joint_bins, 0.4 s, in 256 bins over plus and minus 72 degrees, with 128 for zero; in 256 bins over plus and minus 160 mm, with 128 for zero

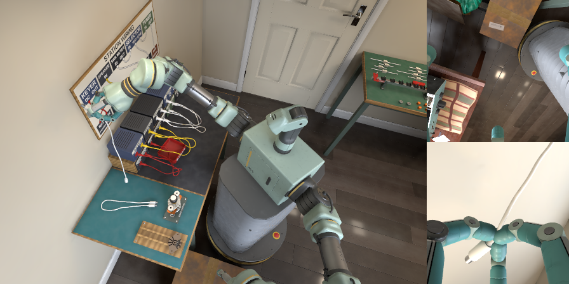R joints 136 50 -86 93 113 -122 -5, 550 -377 558, 79 -29 -54, 25 96 -15, 0, tips 0 -11 132, 3 1 131, -7 5 130. L joints 120 49 -93 97 -118 136 -89, 458 281 310, 0 0 -100, 0 -100 0, 142, tips 0 82 147, 71 -41 147, -71 -41 147. Torso joints 262. Base. Camera 572 243 1190, -36 -43 -83, -81 59 5

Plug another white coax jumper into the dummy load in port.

146 126 118 144 150 118 151 15 128 128 128 128 128 128 128 128 128 128 128 128 128 128 128 128 255 128 128 128 128 128 128 128 128 128 128 128 128 128
